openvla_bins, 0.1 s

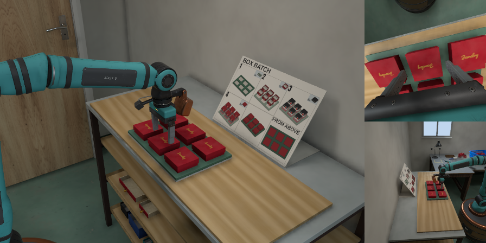R -70 44 1298, 0 87 50, -56 -42 72, 100. Camera 780, 0 -86 -50

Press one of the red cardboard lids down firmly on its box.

128 135 133 128 128 128 233
